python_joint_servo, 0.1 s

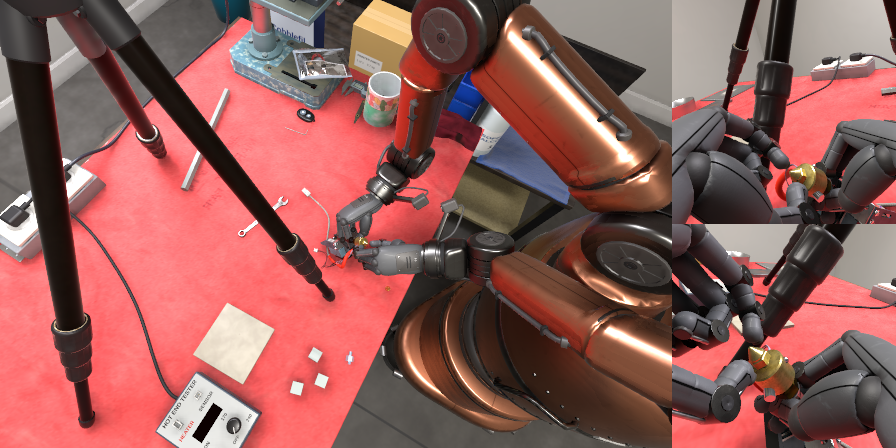R joints 105 46 -1 120 -89 -68 44, 119 -486 820, 62 33 -71, 61 -78 16, 0, tips 13 43 101, 19 35 103, 4 30 98, -8 37 47. L joints -55 94 32 92 17 -57 -9, 115 -466 864, -17 -65 -74, -78 54 -30, 7, tips 15 -25 91, 15 -54 92, 5 -37 62, -8 -34 55. Torso joints 137. Camera 358 -435 1466, -38 -15 -91, -49 87 6
right.servo_j([1.831, 0.803, -0.016, 2.099, -1.548, -1.182, 0.776])
right.gripper.move(0.000)
right.move_thumb(0.013, 0.043, 0.101)
right.move_index(0.019, 0.035, 0.103)
right.move_middle(0.004, 0.030, 0.098)
right.move_ring(-0.008, 0.037, 0.047)
left.servo_j([-0.962, 1.644, 0.561, 1.602, 0.296, -0.987, -0.155])
left.gripper.move(0.007)
left.move_thumb(0.015, -0.025, 0.091)
left.move_index(0.015, -0.054, 0.092)
left.move_middle(0.005, -0.037, 0.062)
left.move_ring(-0.008, -0.034, 0.055)
torso.move(0.137)

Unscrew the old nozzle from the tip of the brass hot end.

right.servo_j([1.831, 0.804, -0.016, 2.097, -1.550, -1.184, 0.780])
right.move_thumb(0.027, 0.069, 0.081)
right.move_index(0.010, 0.014, 0.087)
right.move_middle(0.004, 0.026, 0.095)
right.move_ring(-0.008, 0.036, 0.047)
left.servo_j([-0.955, 1.627, 0.434, 1.608, -0.098, -0.933, -0.176])
left.gripper.move(0.008)
left.move_middle(0.005, -0.037, 0.061)
